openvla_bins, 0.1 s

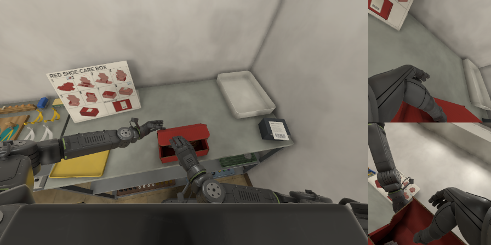R -32 107 523, -36 -11 93, -33 -91 -24, 70, tips 13 -2 104, 17 81 105, 3 80 105, -10 81 102, -23 80 90. L -112 15 699, 96 -2 28, 27 35 -90, 81, tips 13 6 103, 18 -88 105, 3 -90 105, -10 -90 102, -23 -87 86. Base. Head 0 56. Camera 713, 0 -56 -83

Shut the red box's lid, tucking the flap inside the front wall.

127 128 131 128 129 128 222 128 128 128 128 128 128 128 128 128 128 128 128 128 128 128 128 128 128 128 128 128 255 128 128 128 128 128 128 128 128 128 128 128 128 128 128 128 128 128 128 128 128
